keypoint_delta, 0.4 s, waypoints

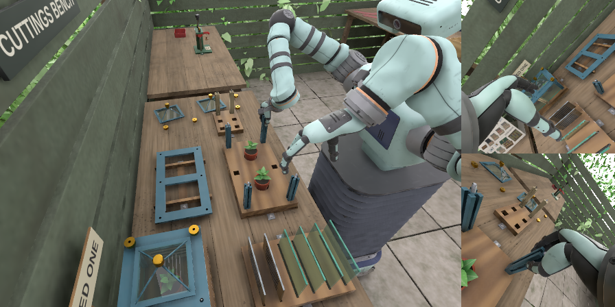R 132 552 759, -1 100 2, -24 -2 97, 15, tips 13 26 104, 20 53 105, 6 53 105. L 144 312 303, 0 100 0, 98 0 20, 81, tips 13 10 103, 18 -89 104, 3 -90 105. Base. Camera 690, -1 69 72, 100 1 0

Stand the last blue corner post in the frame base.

R500505500496500513503501485t501512496i499494498m499495498 L500500500 B500500500
